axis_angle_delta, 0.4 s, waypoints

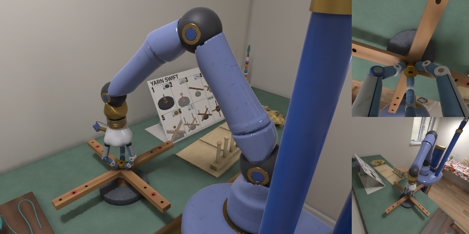R 468 164 929, -1 1 -100, -14 -99 -1, 25, tips 0 -20 145, 18 10 146, -18 11 146. Base. Camera -169 472 1471, 67 -58 -47, -65 -76 1

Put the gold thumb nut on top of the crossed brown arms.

position: 0.0 0.0 -0.1; rotation: 0.00 0.00 -1.00 23.0; gripper: 1.1; thumb: 0.0 1.8 -0.9; index: -2.6 -1.2 -1.5; middle: 2.5 -1.4 -1.5
base: 0.0 0.0 0.0
